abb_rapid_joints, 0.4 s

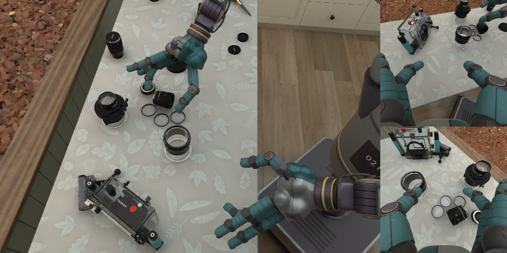R joints 79 37 14 110 81 38 -71, 527 -672 916, 78 16 -60, 21 -98 1, 129, tips 0 -84 232, 37 161 210, 0 73 235, -37 161 210. L joints -9 56 7 132 154 41 -119, 560 -226 944, 39 -71 -58, -88 -48 0, 125, tips 0 78 232, 37 -164 207, 0 -75 235, -37 -164 207. Torso joints 164. Camera 877 -60 1803, -32 -42 -85, -79 62 -1
T_ROB_R: MoveAbsJ [78.8,37.2,13.6,110.2,80.8,37.9,-71.0], vmax, fine, tool0;
T_ROB_R: g_MoveTo 128.7;
T_ROB_R: Set_thumb [0.0,-83.6,232.5];
T_ROB_R: Set_index [36.8,160.5,210.0];
T_ROB_R: Set_middle [0.0,73.4,234.7];
T_ROB_R: Set_ring [-36.8,160.5,209.9];
T_ROB_L: MoveAbsJ [-9.0,55.7,6.6,131.9,153.6,41.2,-119.3], vmax, fine, tool0;
T_ROB_L: g_MoveTo 124.9;
T_ROB_L: Set_thumb [0.0,78.1,231.7];
T_ROB_L: Set_index [36.8,-163.5,207.3];
T_ROB_L: Set_middle [0.0,-75.1,234.7];
T_ROB_L: Set_ring [-36.8,-163.6,207.3];
Set_torso [164.0];

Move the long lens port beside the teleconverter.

T_ROB_R: MoveAbsJ [79.3,37.8,14.8,118.1,84.7,36.2,-80.8], vmax, fine, tool0;
T_ROB_R: g_MoveTo 129.9;
T_ROB_R: Set_thumb [0.0,-80.7,231.9];
T_ROB_R: Set_index [36.9,165.0,205.4];
T_ROB_R: Set_middle [0.0,77.6,234.6];
T_ROB_R: Set_ring [-36.9,165.1,205.4];
T_ROB_L: MoveAbsJ [-9.1,55.7,6.6,131.9,153.7,41.3,-119.4], vmax, fine, tool0;
T_ROB_L: g_MoveTo 125.2;
T_ROB_L: Set_thumb [0.0,78.9,231.8];
T_ROB_L: Set_index [36.9,-163.9,207.1];
T_ROB_L: Set_middle [0.0,-76.0,234.6];
T_ROB_L: Set_ring [-36.9,-163.9,207.1];
